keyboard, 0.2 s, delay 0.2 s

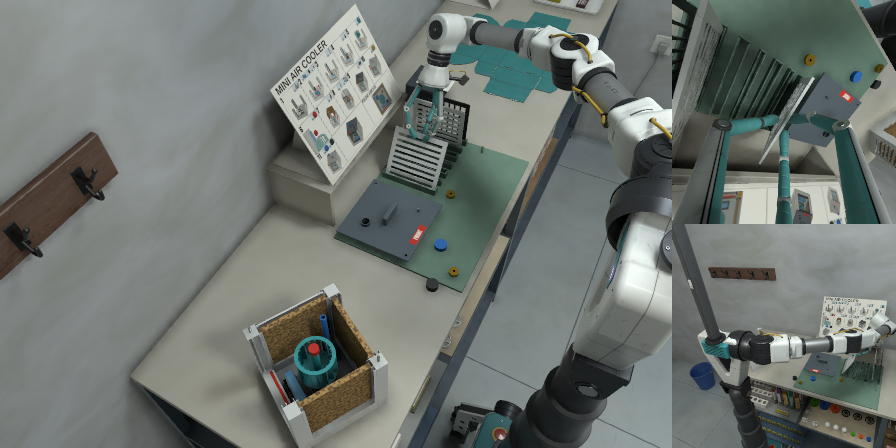R 167 1067 1173, -20 92 -34, -47 -39 -79, 19, tips 0 -16 200, 14 8 200, -14 8 200. Base. Camera 1217, -5 78 63, 100 7 0

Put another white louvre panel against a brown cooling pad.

> x11 thumb 0 1 0 index -1 -1 -1
